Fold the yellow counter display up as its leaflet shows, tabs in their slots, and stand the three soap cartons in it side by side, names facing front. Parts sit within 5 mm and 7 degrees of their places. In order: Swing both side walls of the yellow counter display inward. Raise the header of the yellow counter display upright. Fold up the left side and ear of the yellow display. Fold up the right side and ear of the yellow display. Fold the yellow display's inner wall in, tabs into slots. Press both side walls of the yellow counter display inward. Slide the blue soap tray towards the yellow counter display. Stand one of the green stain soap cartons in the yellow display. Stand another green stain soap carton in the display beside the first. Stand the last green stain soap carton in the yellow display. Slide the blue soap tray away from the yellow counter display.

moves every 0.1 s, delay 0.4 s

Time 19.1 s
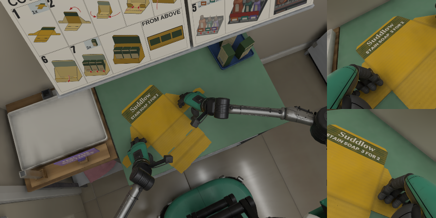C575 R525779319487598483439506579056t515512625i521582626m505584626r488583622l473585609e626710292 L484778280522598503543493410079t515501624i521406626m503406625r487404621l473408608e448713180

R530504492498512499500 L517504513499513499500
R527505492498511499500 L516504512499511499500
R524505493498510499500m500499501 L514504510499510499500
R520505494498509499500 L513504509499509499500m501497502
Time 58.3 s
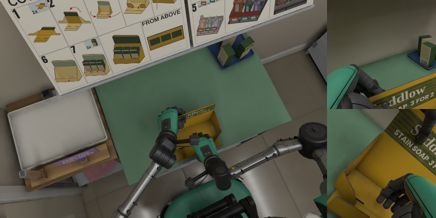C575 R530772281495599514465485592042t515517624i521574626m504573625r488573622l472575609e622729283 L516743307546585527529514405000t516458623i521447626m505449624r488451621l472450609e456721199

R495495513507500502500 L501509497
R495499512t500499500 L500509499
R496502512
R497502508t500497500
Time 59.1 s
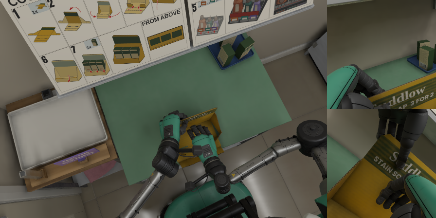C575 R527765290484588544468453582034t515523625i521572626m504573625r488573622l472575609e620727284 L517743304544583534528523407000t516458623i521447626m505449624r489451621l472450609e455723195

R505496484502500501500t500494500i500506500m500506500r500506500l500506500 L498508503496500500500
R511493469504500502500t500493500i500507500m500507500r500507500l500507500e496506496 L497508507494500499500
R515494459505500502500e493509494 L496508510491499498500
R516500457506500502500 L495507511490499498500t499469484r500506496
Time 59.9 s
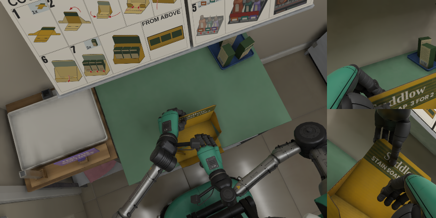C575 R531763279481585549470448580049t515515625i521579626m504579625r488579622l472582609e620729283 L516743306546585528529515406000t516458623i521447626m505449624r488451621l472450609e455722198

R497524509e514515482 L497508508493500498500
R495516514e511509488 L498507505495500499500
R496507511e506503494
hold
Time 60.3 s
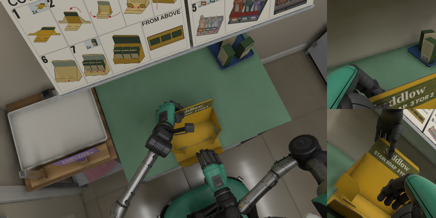C575 R535771268479580557472440575050t515514625i521579626m504580625r488580622l472582609e620739274 L514744311550585517529501404000t516459624i521447626m505449624r487451620l472450609e457720205

R500500501500500500500
R500500500 L500506499
L500506499
hold
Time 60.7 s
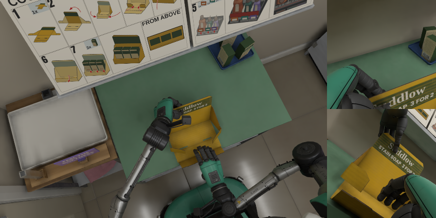C575 R533776272478579558472438574050t515514625i521579626m504580625r488580622l472582609e625743269 L513744313551585512529496405000t516459624i521447626m505449624r487451620l472450609e458719208

hold
hold
R500500499
hold
hold
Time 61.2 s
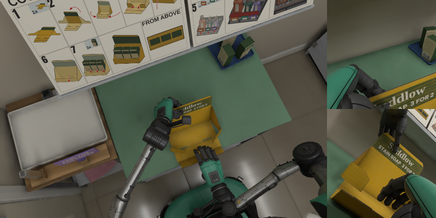C575 R533776272478579558472438574050t515514625i521579626m504580625r488580622l472582609e625743269 L513744313551585513530496405000t516459624i521447626m505449624r487451620l472450609e458719208

hold
R497502507
R495503513
R495499515
R496493512
R497489508
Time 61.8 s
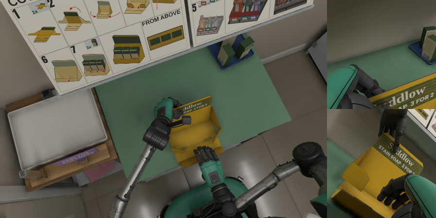C575 R533776272478579558472438574050t515514625i521579626m504580625r488580622l472582609e625743269 L513744313551585513530496405000t516459624i521447626m505449624r487451620l472450609e458719208

R497487507
R497487507
R497488508t501502500
R497489509t501504500 L501505498
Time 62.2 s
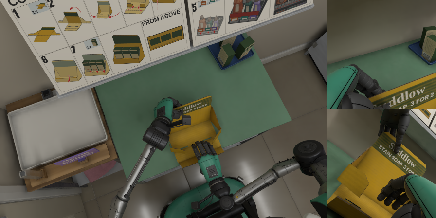C575 R531775278478579558472438574051t515513625i521579626m504580625r488580622l472582609e625742270 L513744313551585513530496405000t516459624i521447626m505449624r487451620l472450609e458719208

R497490510e497494507 L501505496501500501500
R496492512t501507500 L502504493503500502500
R495493513 L503504490505500503500
R495495514t502509499 L505504487507501503500
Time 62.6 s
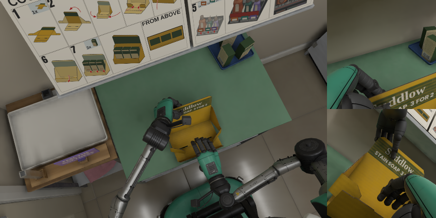C575 R530770280478579557472439574054t514510625i521579626m504580625r488580622l472582609e625741272 L513744313551585513530496405000t516459624i521447626m505449624r487451620l472450609e458719208

R495495514t502511499 L506505485508501504500
R496496514t502511499 L506506485508500504500
R496497514 L506507485508500504500
R496499513 L505508487506500503500
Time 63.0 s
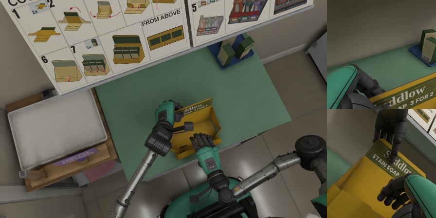C575 R529767284478579557472439574055t514509625i521579626m504580625r488580622l472582609e624739274 L514744311549585518530504405000t516459624i521447626m505449624r487451620l472450609e457720205

R496500511t500503500 L504509490505500502500
R497500508t500501500 L503509494
Rt499496501
Rt499494501
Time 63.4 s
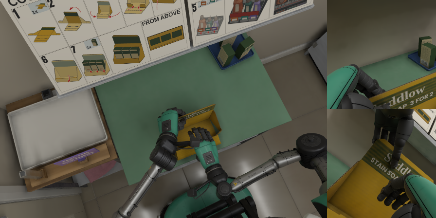C575 R527765289478579557472439574047t516518624i521579626m504580625r488580622l472582609e624737275 L516743306545584530529518406000t516458624i521447626m505449624r487451620l472450609e455722198

L501509499
R501499499499500499500t499496500i500502500m500501500r500502500l500502500
R504493489496500498500t500492500i500507500m500507500r500507500l500507500
R508487479493499497500t500490500i500510500m500510500r500510500l501507500e501499501
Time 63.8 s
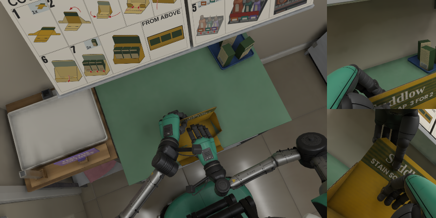C575 R526765291478579558472438574046t516518624i521579626m504580625r488580622l472582609e624737276 L517743304544583534529522407000t516458624i521447626m505449624r487451620l472450609e455723195

R512489468489499496500m500508500e501501499
R514496464487500495500l500502500e500506494
R513510466487500495500l500502499e500510490
R510523473488500495500e502511489
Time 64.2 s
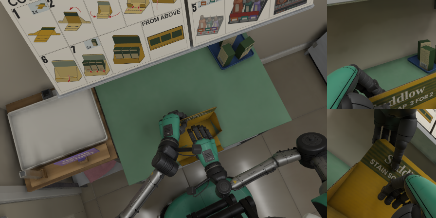C575 R527763288479581555471441576058t515511625i521583626m504583625r488584622l472587609e624737276 L517743304544583533529522407000t516458624i521447626m505449624r487451620l472450609e455723195

R506534486490500496500e505509490
R501537498492500497500l499503499e505506493
R498535507494500497500e505503496
R497529509495500498500e503501497
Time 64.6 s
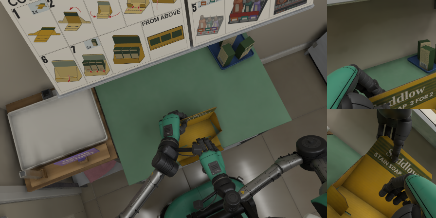C575 R533764274484590540467457584070t515505625i521589626m504589625r488590622l473589609e625739274 L517743304544583533529522407000t516458624i521447626m505449624r487451620l472450609e455723195

R498523507e502501498
R499519504 L501508499
R500511502 L501505499
R500505500 L501502499e499496501
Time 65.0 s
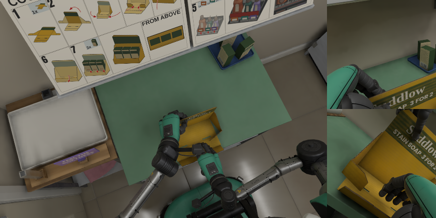C575 R533779272489595530465468588070t515504625i521589626m504589625r488590622l473589609e626742271 L517743304544583533529522407000t516458624i521447626m505449624r487451620l472450609e455723195

R501504498 L502502498
R502504495m500500502 L502502495
R504504491 L504503492
R505503489m500497502 L505503490
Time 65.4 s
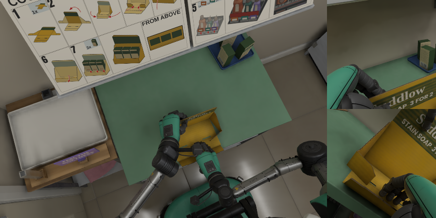C575 R533784274488595530465468588070t515504625i521590625m504590624r488590622l473589609e627742270 L517743304544584533529522407000t515459624i521447626m505449624r487451620l472450609e455723195

R505503488i500498500m500494501 L505504489
R504503488m501492500 L505504489
R504503489m501491500 L504505490
R504503491m501490500 L504504492
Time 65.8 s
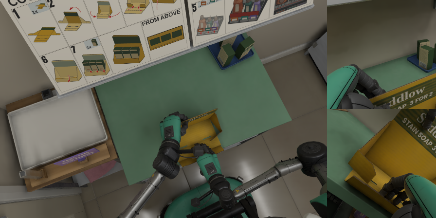C575 R534784272488595530466468588073t515504625i521590625m504594625r488590622l473589609e627742269 L517742302544584533529522407000t515459624i521447626m505449624r487451620l472450609e454722194

Ri499498500m501490500 L503504495
Rm501489500
Rm501489499
Rm501489499
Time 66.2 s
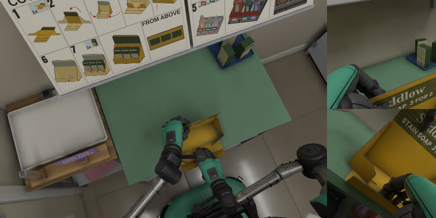C575 R535784267488595530466468588072t515504625i521590625m504594626r488590622l473589609e628744268 L519742298544584533529522407000t515459624i521447626m505449624r487451620l472450609e454722192

R501503499499500499500t500502500i500496500m500493500r500498500l500499500
R501498503504500501500t500504500r500495500l500497500 L499506502497500500500
R502494508511499504500t500504500e503496505 L499508504496500499500
R504493515516499506500t499500500i500499500m500499500l499501499e506494507 L499507504r502505498
R505495519517500507500t500506500i500496500m500499500e507495506
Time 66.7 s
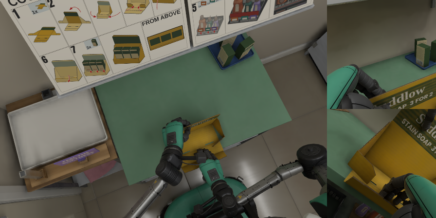C575 R536784267488595530466467588071t515504625i520588625m504591625r488590622l473590609e628744267 L519742297544584533529521407000t515459624i521447625m505449624r487451620l472450609e454722191

R505497521517500507500t500501500i500499500m500498500l499505498
R504496521517500507500t500505500i500497500l499503498
R502493514512500505500t500499500i501502500 L500507501498501500500
R500489506506500502500l499503499 L500507502497501500500
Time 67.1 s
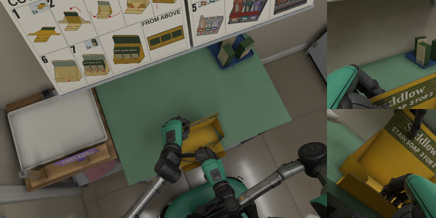C575 R537782271483587545467451581063t515507625i521585625m504587625r488585622l474583611e629743269 L519743299545584531529519406000t515459624i521448625m505449624r488451620l472450609e454722193

R499487501503500501500i500502500 L499506503496500500500
R499487501502500501500 L498506505495500499500
R499488503502500501500 L498506506495500498500
R499488504502500501500 L498506505495500499500
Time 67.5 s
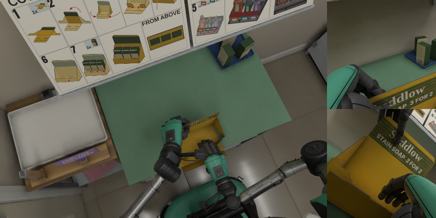C575 R538779279476575561472434570058t515511625i521583625m504585626r488585622l474583611e631741270 L519743299545584530529518406000t515459624i521447625m505449624r488451621l472450609e454722193

R498489505502500501500e498495506 L499506503496500499500
R497490507502500501500t500504500 L500506501
R496490508503500501500 L501506498500500501500
R497492507t500507500 L503506494502500502500
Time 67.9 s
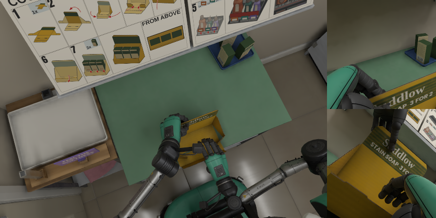C575 R537774279475573564473431568063t515507625i521584625m504584626r488585622l474583611e631741271 L518743301547585526529512405000t515459624i521447625m505449624r488451621l472450609e454721196

R497493508502500501500t500508500 L503506492503500502500
R497494509502500501500 L503506492503500502500
R497495509503500501500t500509500 L502507494
R497496507 L502507496501500501500
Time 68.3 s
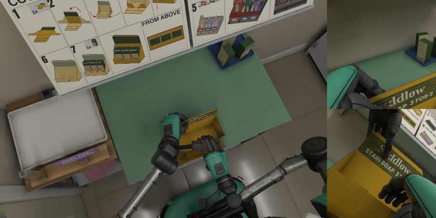C575 R536770282474570566474429565064t515505624i521585625m504584626r488585622l474583611e631739273 L518743301546585525529512405000t515459624i521447626m505449624r488451621l472450609e455721197

Rt499509499
R499499502501500500500t500508499
hold
Rt500505500
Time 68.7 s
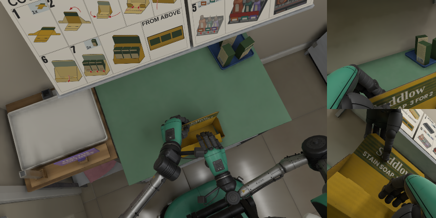C575 R535768285473568569475426563063t515507624i521585625m504584626r488585622l473583611e630738274 L519743299545584529529517406000t515459624i521447625m505449624r488451621l472450609e454722194

Rt500504500i500497500m500497500r500497500l499505498
R500501501t500501501i500491500m500491500r500492500l499499498 L500508499
R501501500500499500500i500488500m500488500r500488500l499495499 L500509499
R502502499t500501500i500488500m500488499r500488500
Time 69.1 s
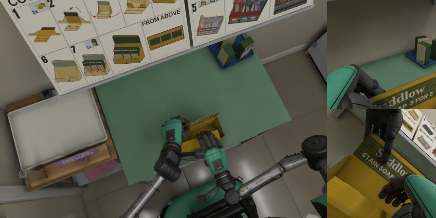C575 R535767286473567569475426562058t515511624i521585625m504584626r488585622l473583611e630738274 L519743299545584530529518406000t515459624i521447625m505449624r488451621l472450609e454722193

R501503499t500501500i500488500m500488500r500488500l500492499 L500509500
R501504500499500500500t500505500i501500500m500501500r500496500l500492499 Lr500504498
R500504500497500499500t500508500i500502500m500503500
R500504501495500498500t500512499i500499499m500500499r500500499l500496500
R500504502492500497500r500496500l500495500
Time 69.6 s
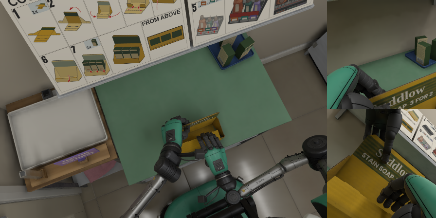C575 R535767285472567569474426562047t515511625i521573625m504573625r488574622l473579610e631738274 L519743299545584530529518406000t516459624i521448625m505449624r488451621l472450609e454722193

R499504503487501495500
R499505504484501493500t500508499i500496499m500494499e501495505
R499505504482500493500i500495499e501493506
R499506504482500493500t501508499i500494499m500493498
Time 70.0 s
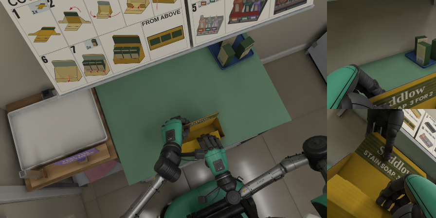C575 R535769285473570566474428564041t515516624i521571625m504572625r488569622l473571609e631738273 L519743299545584530529518406000t516459624i521447625m505449624r487451621l472450609e454722193

R499506503482500493500t501509499i500493499 L500509499
R499506503482500493500 L501509498500500501500
R499506504482500493500t501512499i500492499m500492498r500498500l500498500 L501509498
R499506505483500493500t501513498i500492498m500492498 L501509498500500501500
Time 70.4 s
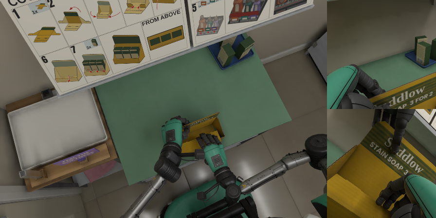C575 R535771285480584550468446578038t515518624i521570625m504572626r488565622l473567609e632736275 L519743299545584530529518406000t516459624i521447625m505449624r487451621l472450609e454722193

R499505503489500495500t501514498i499491498m500491498r500498500l500497500
R500504502495500498500t501516497i499490498m500490498r500497500
R500503501t501517497i499490498
Rt501518496i500488497m500490497r500497500l500498500
